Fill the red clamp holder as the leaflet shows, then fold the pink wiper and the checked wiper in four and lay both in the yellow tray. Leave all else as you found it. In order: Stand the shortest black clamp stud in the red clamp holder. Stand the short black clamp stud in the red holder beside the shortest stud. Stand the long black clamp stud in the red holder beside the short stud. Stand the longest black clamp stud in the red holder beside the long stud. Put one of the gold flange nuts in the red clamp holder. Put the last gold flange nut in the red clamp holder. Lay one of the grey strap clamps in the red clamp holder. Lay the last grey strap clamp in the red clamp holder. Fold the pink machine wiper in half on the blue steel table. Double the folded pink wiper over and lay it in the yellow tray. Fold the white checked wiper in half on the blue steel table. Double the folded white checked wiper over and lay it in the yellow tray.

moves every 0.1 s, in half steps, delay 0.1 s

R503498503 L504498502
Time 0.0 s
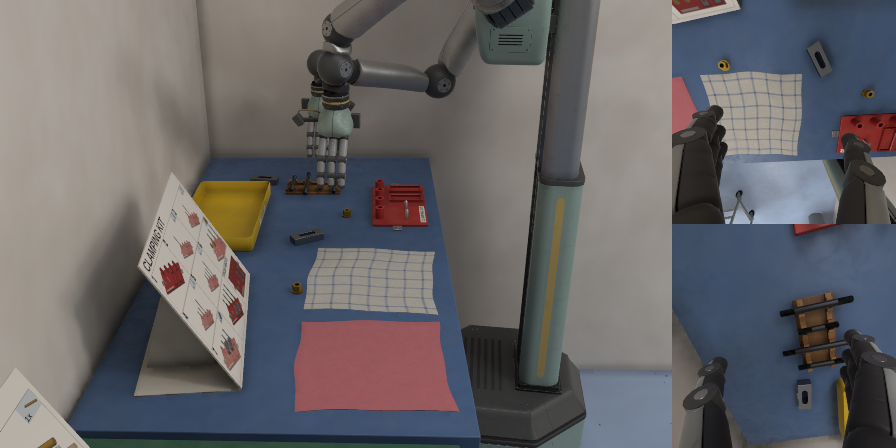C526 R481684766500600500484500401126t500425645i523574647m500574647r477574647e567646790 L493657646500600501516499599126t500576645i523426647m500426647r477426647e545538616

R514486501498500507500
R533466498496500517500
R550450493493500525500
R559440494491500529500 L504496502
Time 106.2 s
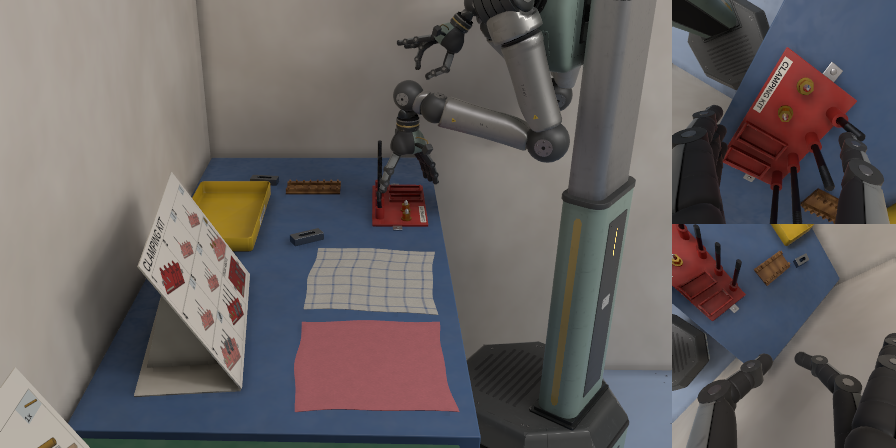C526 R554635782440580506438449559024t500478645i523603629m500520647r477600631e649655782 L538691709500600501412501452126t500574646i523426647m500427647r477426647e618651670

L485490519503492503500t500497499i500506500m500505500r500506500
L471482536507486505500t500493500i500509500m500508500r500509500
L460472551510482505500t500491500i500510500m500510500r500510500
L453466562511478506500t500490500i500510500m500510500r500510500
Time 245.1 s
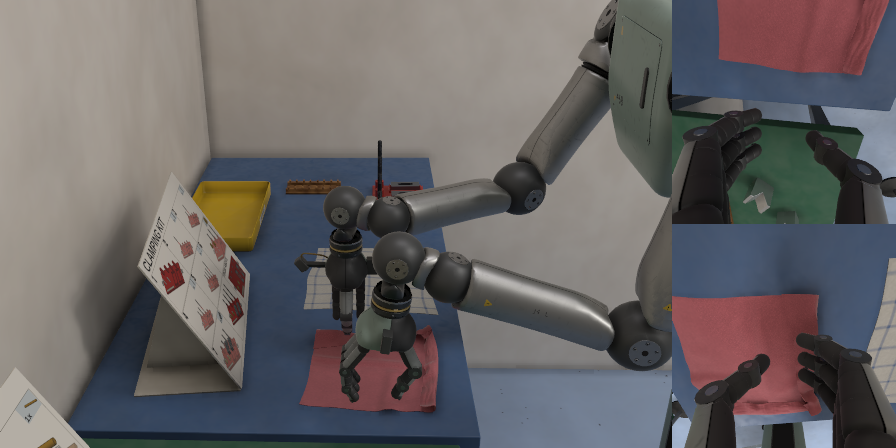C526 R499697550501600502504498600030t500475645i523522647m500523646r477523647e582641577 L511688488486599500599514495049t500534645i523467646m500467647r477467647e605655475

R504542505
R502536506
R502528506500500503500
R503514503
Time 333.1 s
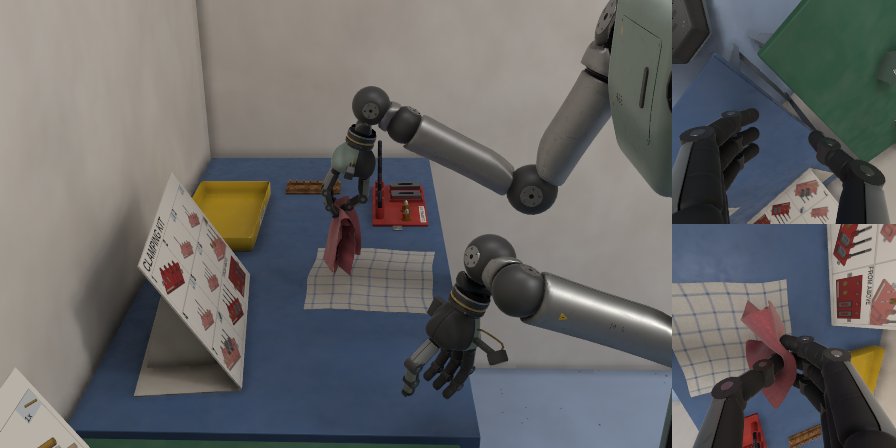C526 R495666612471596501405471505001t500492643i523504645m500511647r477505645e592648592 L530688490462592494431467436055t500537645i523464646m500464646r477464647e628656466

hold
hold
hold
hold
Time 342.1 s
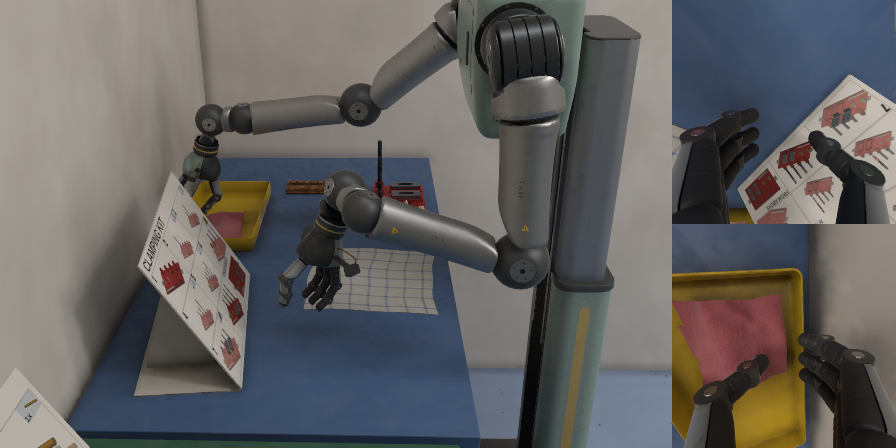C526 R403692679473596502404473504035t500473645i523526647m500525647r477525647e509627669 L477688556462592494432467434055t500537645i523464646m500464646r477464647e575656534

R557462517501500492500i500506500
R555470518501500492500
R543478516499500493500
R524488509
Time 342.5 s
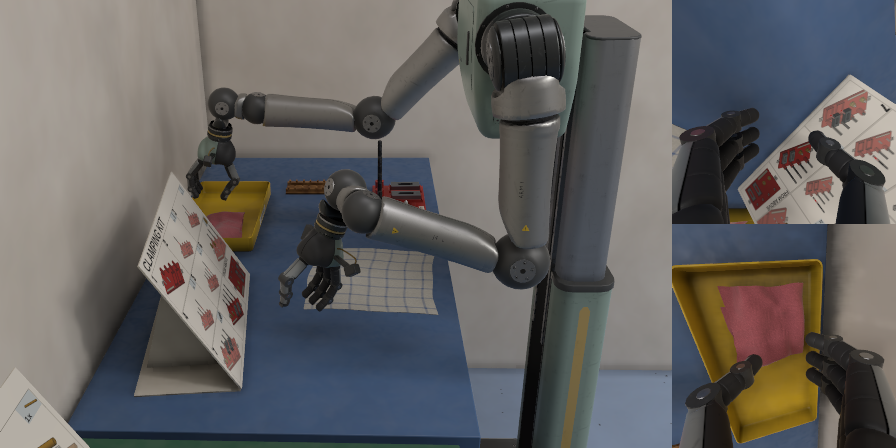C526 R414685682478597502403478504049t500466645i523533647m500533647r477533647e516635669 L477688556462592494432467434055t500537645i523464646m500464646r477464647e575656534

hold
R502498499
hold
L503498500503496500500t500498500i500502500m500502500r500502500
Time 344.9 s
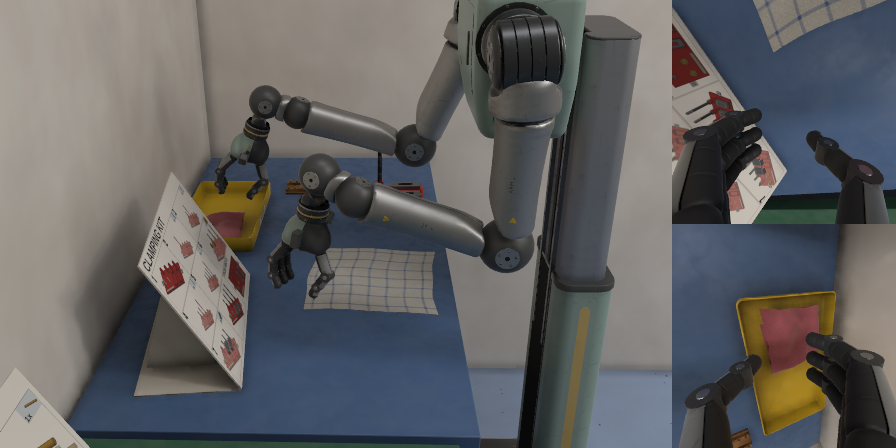C526 R432679669464593502407464502050t500465645i523533647m500533647r477533647e540650663 L475684564480598502589519458049t500535645i523467646m500468646r477467647e571656549

R524494482500500506500 L498504510513446494500
R522494483500500506500 L498504510510448494500
R515496490498500504500 L498500507506468498500
hold
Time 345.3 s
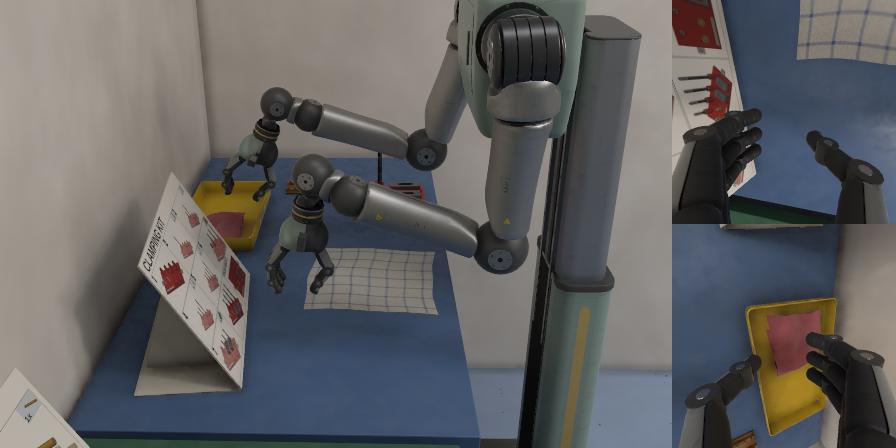C526 R437678665460591502409460502050t500465645i523533647m500533647r477533647e546652662 L474685566483598504598517497049t500535645i523467646m500468646r477467647e569656548

R502500499 L502500499500500500500
hold
hold
hold
hold
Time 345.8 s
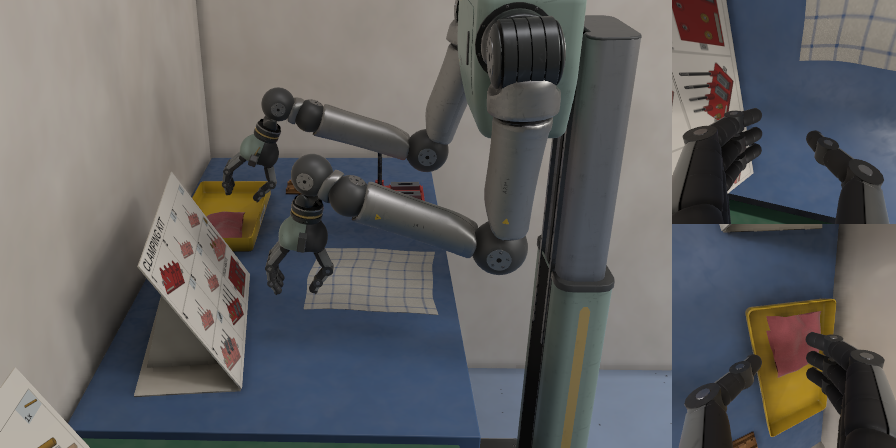C526 R437678665460591502409459502050t500465645i523533647m500533647r477533647e547652661 L474685566483598504599517498049t500535645i523467646m500468646r477467647e568657547

R501500502
hold
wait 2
B497499500
B488498499
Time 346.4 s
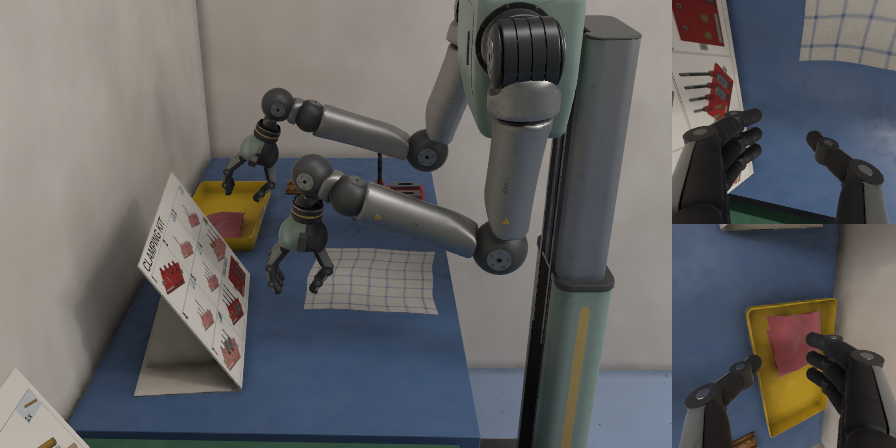C526 R436678665460591502409460502050t500465645i523533647m500533647r477533647e546652661 L474685566483598504599517498049t500535645i523467646m500468646r477467647e568657547

B475495497
B462493496
B451491496
B444490495
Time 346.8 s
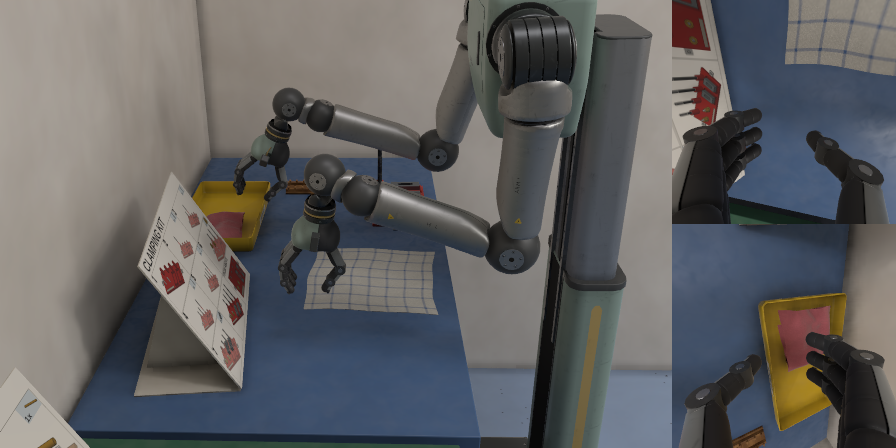C526 R446679668460592502408460503050t500465645i523533647m500533647r477533647e557653663 L483686568484599504599516497049t500535645i523467646m500468646r477467647e578657549

B441489494
B439489494
B443490495
B449491495
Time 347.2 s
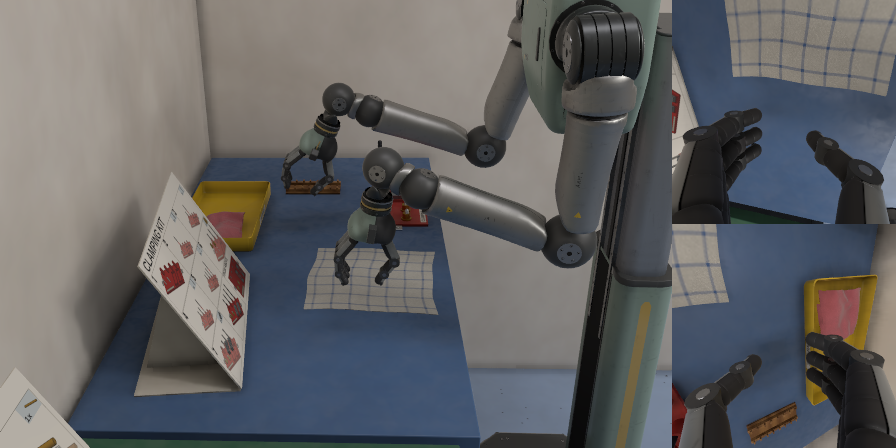C526 R474678675459591503409459505050t500465645i523533647m500533647r477533647e584652668 L510685574483598504598517496049t500535645i523467646m500468646r477467647e603657553

B457492496
B468494497
R496500498 B480497498
hold
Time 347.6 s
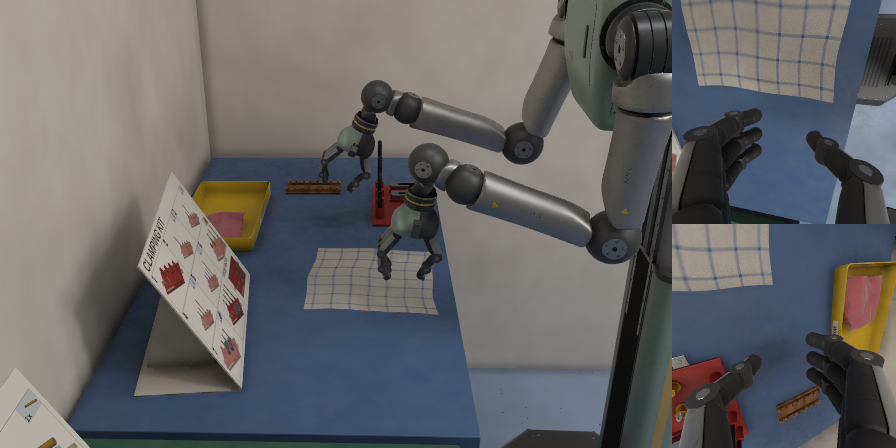C526 R495678679459591503409459506050t500465645i523533647m500533647r477533647e604652671 L529685578483598504598517494049t500535645i523467646m500468646r477467647e621656556

hold
hold
hold
hold
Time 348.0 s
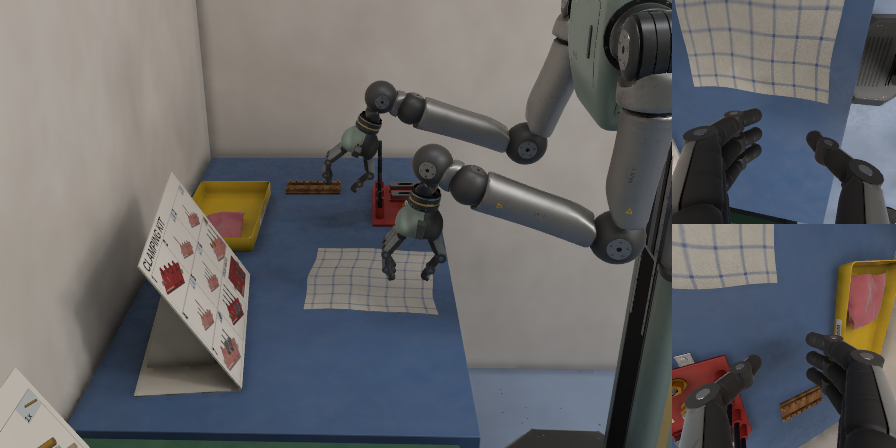C526 R495678679460592503409460506050t500465645i523533647m500533647r477533647e605652671 L529686578483599504598517494049t500535645i523467646m500468646r477467647e623656556

hold
hold
hold
hold
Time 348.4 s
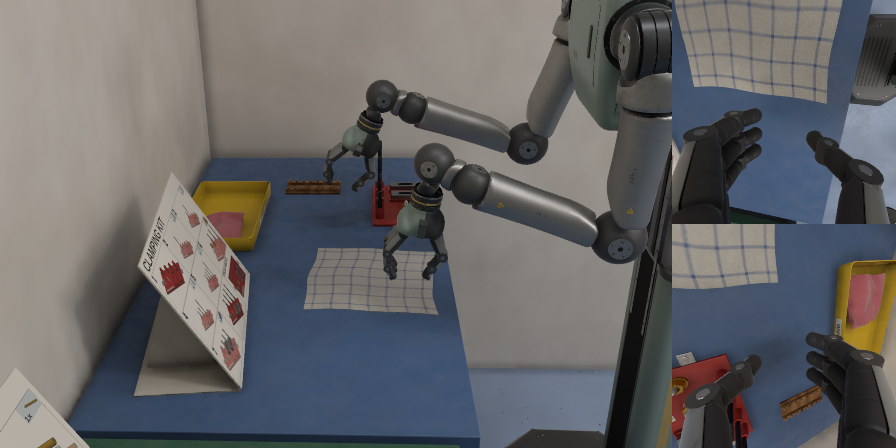C526 R496678679459591503409459506050t500465645i523533647m500533647r477533647e606652671 L531685578483598504598517494049t500535645i523467646m500468646r477467647e624657556

hold
R508512479502500496500 L473512494495506497500
R518528460501500492500 L444526488489512494500
R525542449501502486500 L423532482488516492500
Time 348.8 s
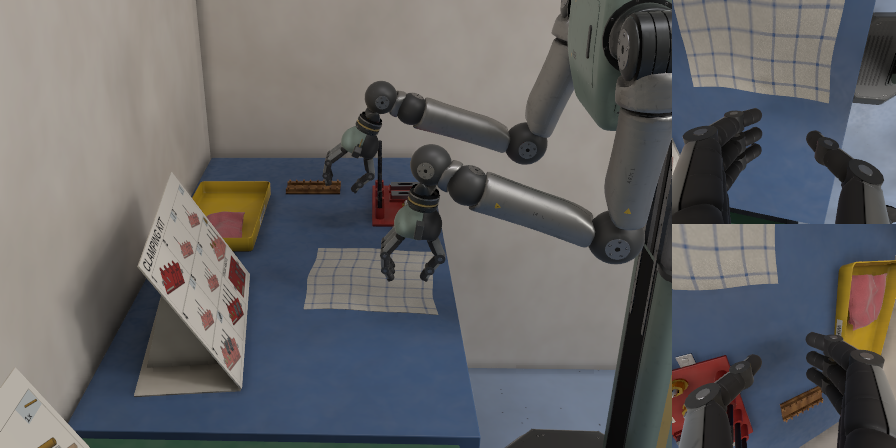C526 R496679678461592504408461506050t500465645i523533647m500533647r477533647e606652672 L528687578484599503598516492049t500535645i523467646m500468646r477467647e621656556

R528548441501502483500 L419530483488514492500
R535546440498502480500 L435522496491510492500
R545540439497502476500 L455514510496504493500
R548530442496502474500 L477508531500498494500
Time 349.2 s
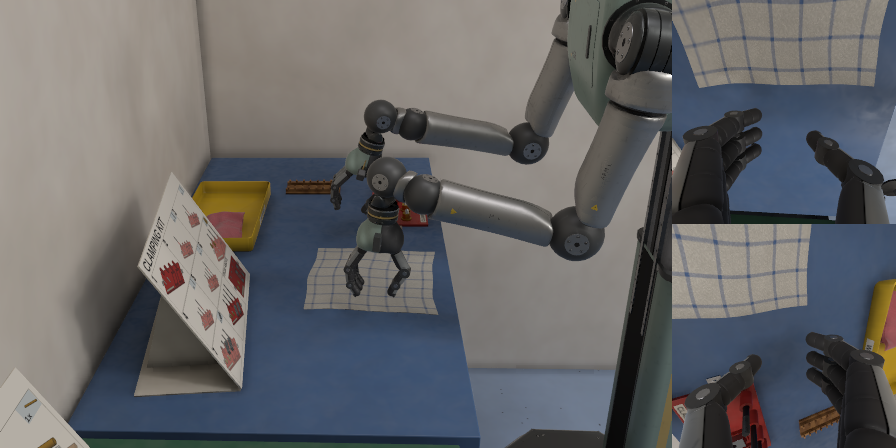C526 R503690665473596504404473507050t500465645i523533647m500533647r477533647e607653672 L511693575491600496598508481049t500535645i523467646m500468646r477467647e602653555

R545522445495502473500 L492506549503492495500
R537520454496500477500 L507508563506488495500
R528524465497500481500 L512512569507488496500
R520532477497500487500 L511522555506490498500
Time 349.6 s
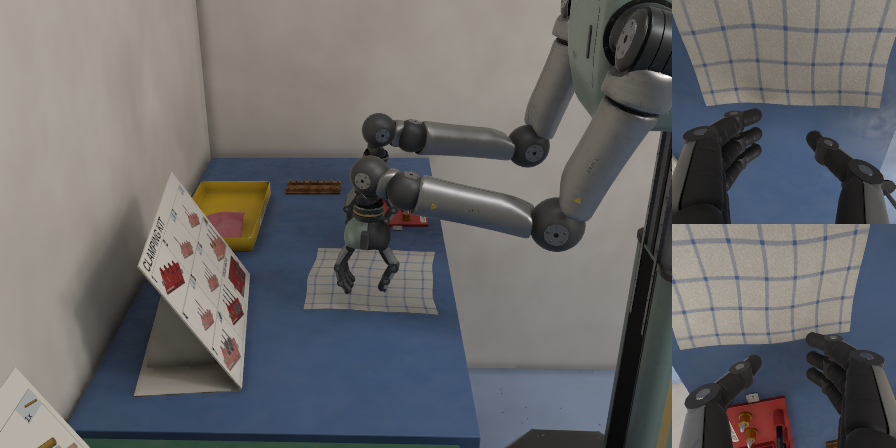C526 R512696654491600502401491508050t500465645i523533647m500533647r477533647e606652667 L509696585497600498599503486049t500535645i523467646m500468646r477467647e596651560

R512538487498500494500 L508534533
R508542493 L508544515502496499500
R504538499 L505544503
R503522500500500500500 L502528499501500502500
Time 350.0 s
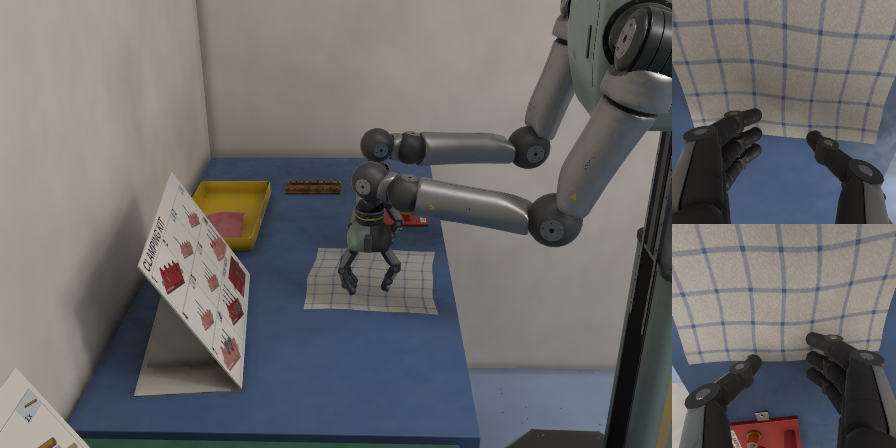C526 R515704650498600500400498509050t500465645i523533647m500533647r477533647e606652665 L510703594499600500600501492049t500535645i523467646m500468646r477467647e596651562

L502508499
hold
hold
L502500499
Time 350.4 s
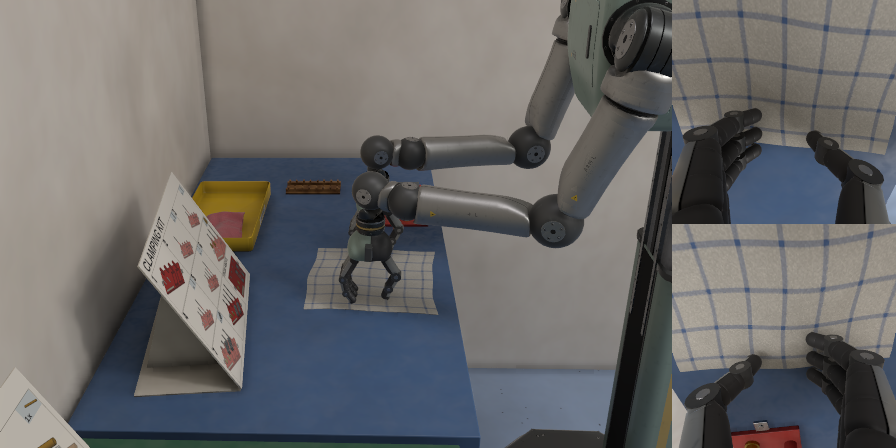C526 R515707650498600500400498509050t500465645i523533647m500533647r477533647e606652665 L510707594498600500600502492049t500535645i523467646m500468646r477467647e597651562

R501502502 L502504499
R501508502 L502506499500500503500
R502510499500500503500 L503508500
R502510499 L503510500
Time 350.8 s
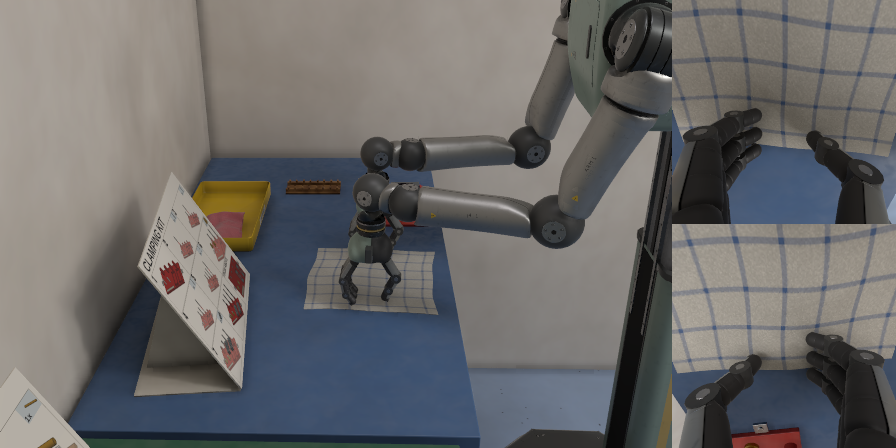C526 R515708650498600500400498509050t500465645i523533647m500533647r477533647e606652665 L510708593497600500600503492049t500535645i523467646m500468646r477467647e597651562

R503508500 L503510500
R501508502 L502508499
R500510500 L500508500
L500512500
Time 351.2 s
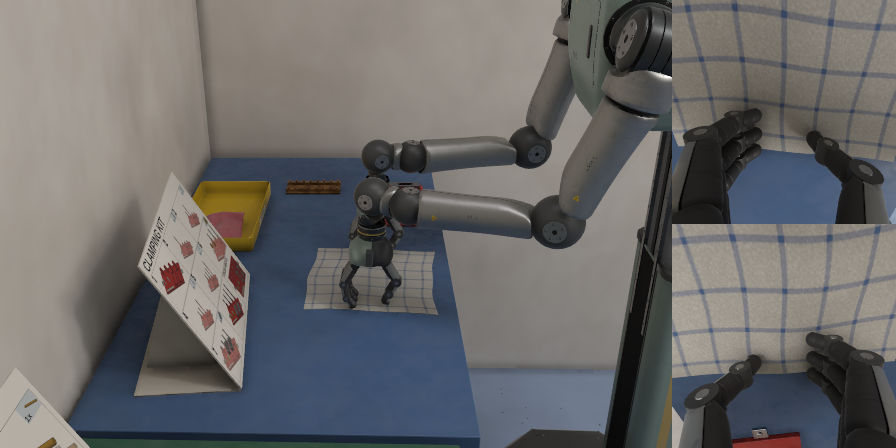C526 R515710650497600500400497509050t500465644i523533647m500533647r477533647e607652665 L510710593497600500600503492049t500535644i523467646m500468646r477467647e597651561

R503510500 Lt500500501
Rt500500501
hold
L503508500t500499501
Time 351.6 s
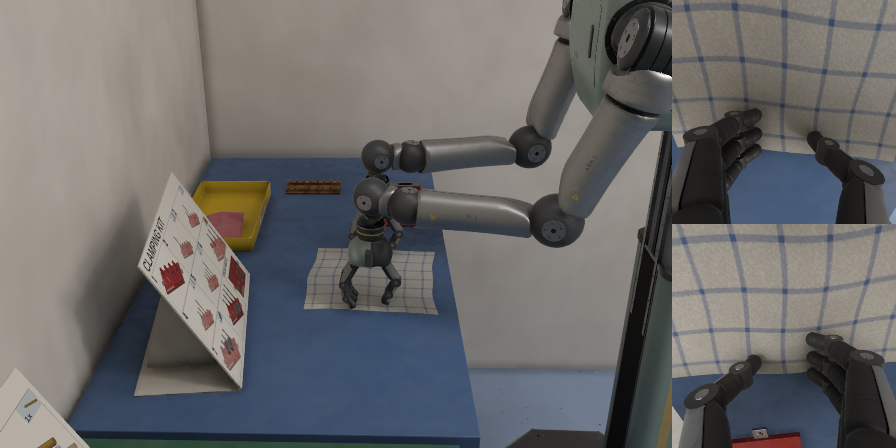C526 R515710650497600500400497509050t500465644i523533647m500533647r477533647e606652665 L510710593498600500600502492050t500535644i523467646m500468646r477467647e596651562

hold
Rt500501501i500498500m500498500r500498500 Lt500499501i500501500m500502500r500502500
Rt500505501i500495500m500495500r500494500 Lt500495500i500505500m500505500r500505500
Rt500508500i500491500m500491500r500491500 Lt500492500i500508500m500508500r500509500
Rt500511500i500489500m500489500r500489500 Lt500489500i500511500m500510500r500511500
Rt500511500i500495500m500495500r500494500 Lt500489500i500505500m500505500r500505500
